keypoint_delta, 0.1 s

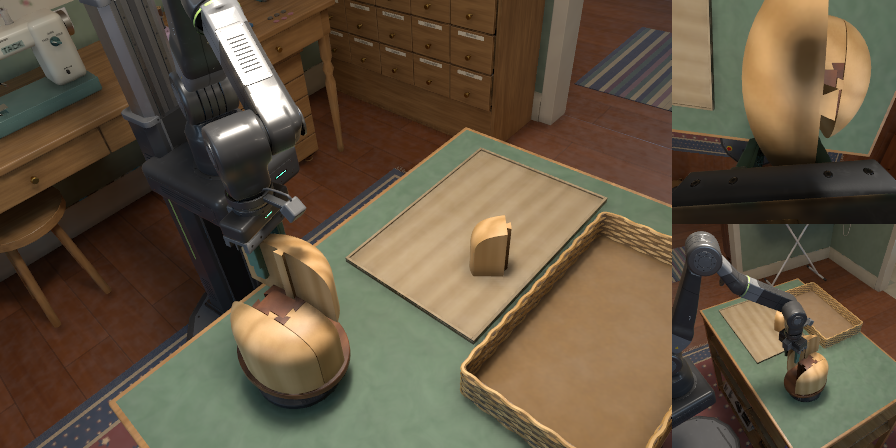R -191 628 615, 1 100 -1, -53 0 -85, 43. Base. Camera 840, -9 67 73, 99 14 0

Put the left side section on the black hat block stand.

R500522500496499491507499508 B500500500
